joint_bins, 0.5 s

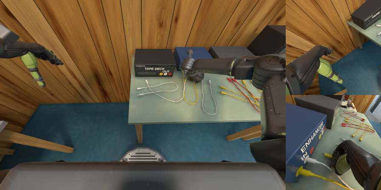R joints 94 34 -124 76 -120 78 -23, 612 -352 821, 40 -3 -91, -9 -100 0, 0, tips 18 36 106, 19 53 107, 7 44 71, -10 41 63, -21 40 57. L joints 101 85 -67 127 86 -88 41, 381 342 1077, 0 0 -100, -100 0 0, 96, tips 15 12 123, 21 -106 124, 4 -106 125, -13 -107 122, -28 -104 102. Torso joints 367. Base. Head 0 54. Camera 96 1 1326, 59 0 -81, 0 -100 0

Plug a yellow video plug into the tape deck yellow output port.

149 139 136 179 133 152 148 0 128 126 130 127 130 130 128 128 126 128 129 127 127 129 127 128 128 128 128 128 128 128 255 128 128 128 128 128 128 128 128 128 128 128 128 128 128 128 128 128 128 128 128 128
